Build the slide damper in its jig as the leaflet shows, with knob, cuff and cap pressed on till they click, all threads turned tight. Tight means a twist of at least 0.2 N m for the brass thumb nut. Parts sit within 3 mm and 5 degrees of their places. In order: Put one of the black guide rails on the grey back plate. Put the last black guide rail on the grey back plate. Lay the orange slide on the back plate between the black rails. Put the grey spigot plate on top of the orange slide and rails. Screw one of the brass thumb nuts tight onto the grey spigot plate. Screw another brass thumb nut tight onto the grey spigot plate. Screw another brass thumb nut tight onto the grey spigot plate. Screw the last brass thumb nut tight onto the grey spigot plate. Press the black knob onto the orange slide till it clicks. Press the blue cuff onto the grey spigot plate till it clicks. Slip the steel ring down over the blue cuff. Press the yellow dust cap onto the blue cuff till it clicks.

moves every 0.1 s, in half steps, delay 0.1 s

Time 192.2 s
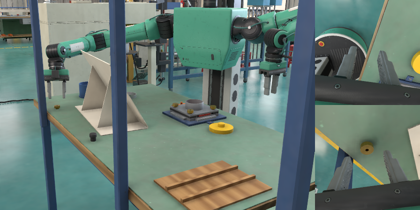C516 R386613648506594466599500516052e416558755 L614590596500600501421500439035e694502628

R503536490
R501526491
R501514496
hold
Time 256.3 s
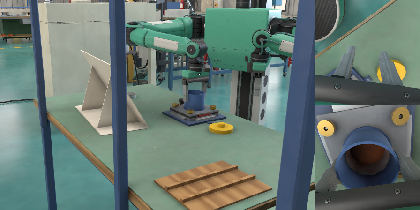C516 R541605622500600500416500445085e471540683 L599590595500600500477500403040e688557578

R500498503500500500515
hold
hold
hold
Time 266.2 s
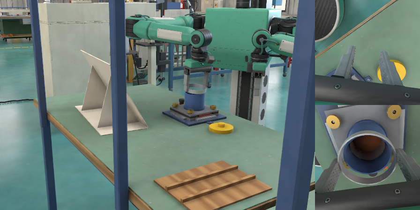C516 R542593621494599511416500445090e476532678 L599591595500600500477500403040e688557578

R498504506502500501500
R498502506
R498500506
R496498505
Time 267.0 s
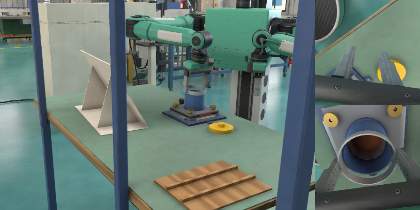C516 R541595622493599511416500445090e475533678 L599590595500600500477500403040e688557578

R498506503490500493500
R498506503490500493500
R499506504489500495500
hold
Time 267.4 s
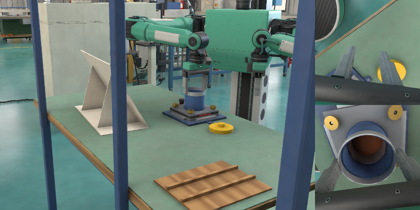C516 R541596622498600503416500445090e472534682 L599590595500600500477500403040e688558578

hold
hold
R500520503
R499542502
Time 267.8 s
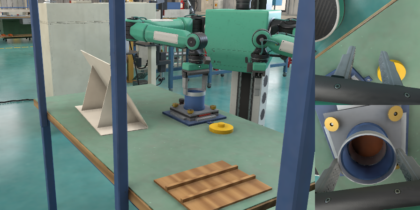C516 R541597622500600500416500445090e471535684 L599590595500600500477500403040e688558578

R499550502
R502548501
R502540501
R500528503
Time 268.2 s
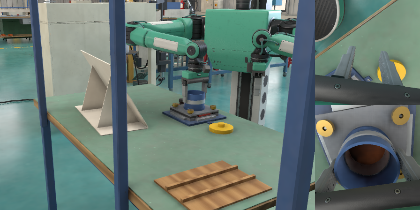C516 R541607622500600500416500445090e471540683 L599590595500600500477500403040e688558578

R500512503
hold
hold
R499500502500500500512
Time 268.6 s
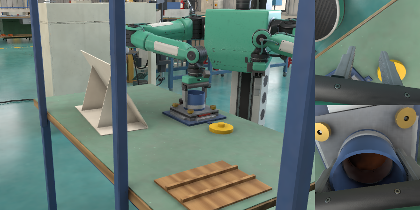C516 R541611622500600500416500445090e472542683 L599590595500600500477500403040e688558578

hold
hold
hold
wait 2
R500472503
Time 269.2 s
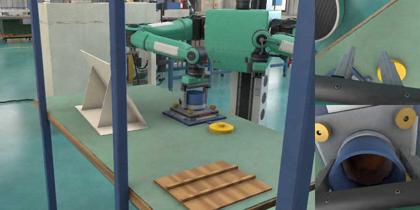C516 R541611622500600500416500445102e472542683 L599590595500600500477500403040e688558578

R500444503
R500428503
R502426501
R503426492
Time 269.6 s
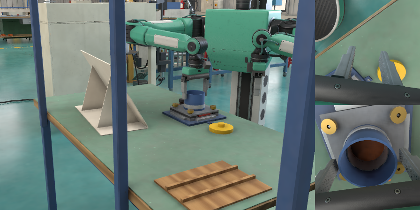C516 R541600622499600500416500445102e471538683 L599590595500600500477500403040e688558578

R511434478
R527466450498502499500
R540502428
R546528417500502500500e561514431
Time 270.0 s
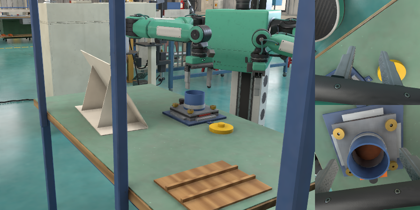C516 R545590614500600500416500446102e475531679 L599590595500600500477500403040e688558578

R545538414500500500460e569514429
R546542417500500500460e571524433
R545540419497500500460
R541538416497500500480
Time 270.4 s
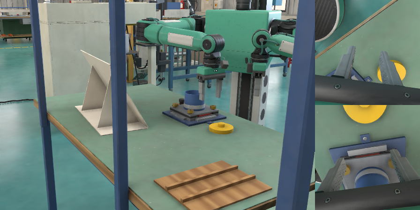C516 R556597596500600501416501446064e489535665 L599590595500600500477500403040e688558578

R536536420497498500500
R526530435
R515522452
R508512476
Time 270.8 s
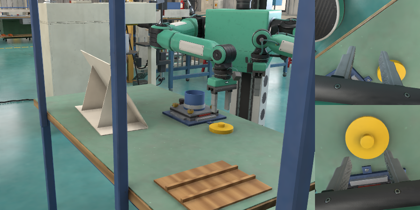C516 R563605580500600500416500446055e504540654 L599591595500600500477500403040e688558578

hold
R499498502500498500500
hold
hold
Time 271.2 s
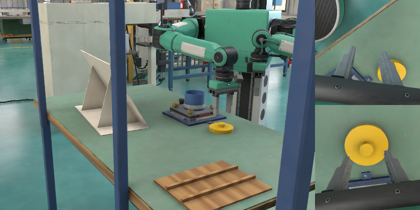C516 R563606578500600500416500445055e507541653 L599590595500600500477500403040e688558578

R501518506
R502536507
R501544506
R499540504
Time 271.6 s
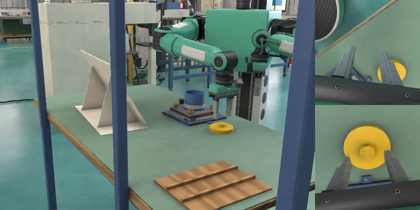C516 R564611579500600500416500445055e508543653 L599590595500600500477500403040e688558578

R499536504
R500528503
R500516503
hold
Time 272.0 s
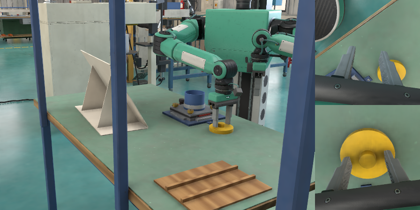C516 R564618579500600500416500445055e508547653 L599590595500600500477500403040e688558578

hold
R500496503499500502460
R500496503499500502460
R500498503498500499460
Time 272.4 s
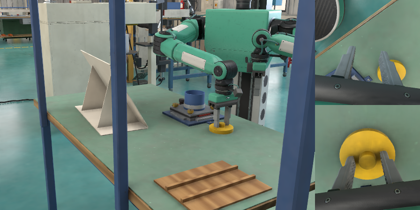C516 R564618579499600500416499445031e509548653 L599590595500600500477500403040e688558578

R499498502498500499490
R498498503500500500490
R500498503500500500490
R500498503
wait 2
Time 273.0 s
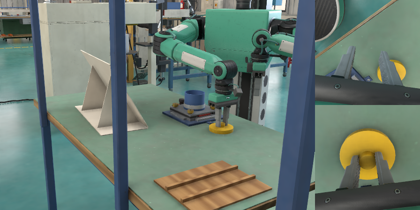C516 R564618579500600500416499445026e508548653 L599590595500600500477500403040e688558578

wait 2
R498472506
R497444515500498500500
R490426535500496500500
R485424554500494500500
